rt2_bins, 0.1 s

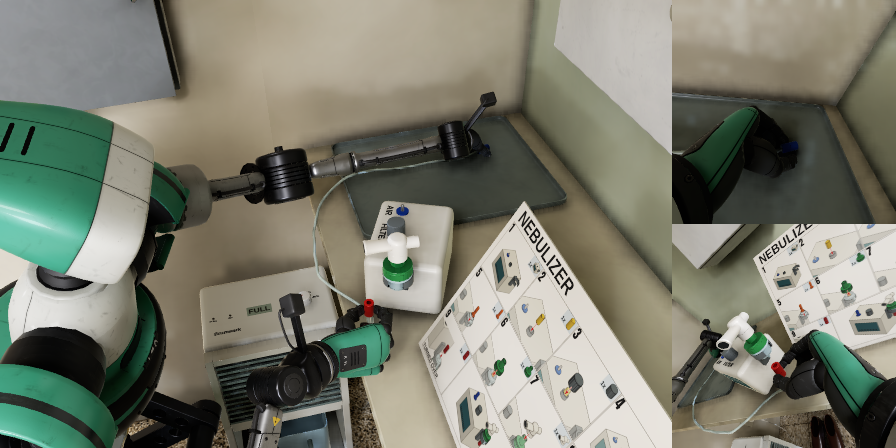R 445 102 106, 3 93 -37, 100 -3 -2, 2, tips 16 35 124, 17 60 125, 7 45 63, -10 43 56, -22 42 51. L 676 671 17, 61 35 -71, 49 -87 0, 11, tips 16 -28 125, 15 -64 125, 6 -44 75, -10 -40 66, -21 -39 60. Base. Camera 487 -606 867, -9 77 -64, 100 6 -7

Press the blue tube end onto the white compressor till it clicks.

0 128 128 128 128 128 128 255 128 128 128 128 128 128 128 128 128 128 128 128 128 128 128 128 128 128 128 128 128 247 128 126 128 128 129 128 128 128 128 128 128 128 128 128 128 128 128 128
